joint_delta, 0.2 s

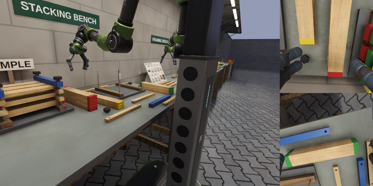R joints 60 -11 128 32 -91 133, 298 -477 262, 0 0 -100, -100 9 0, 126, tips 0 -75 146, 12 74 147, -12 74 147. L joints -6 16 92 -42 -108 -97, 558 243 232, -1 0 -100, -1 100 0, 73, tips 0 45 145, 12 -45 147, -12 -45 147. Torso joints 816. Base. Camera -326 752 354, 58 -77 -28, -79 -61 4

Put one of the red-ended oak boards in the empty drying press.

R504496505503499498500i500500500m500500500 L501496508500499498501t500501500i500500500m500500500 B528487524
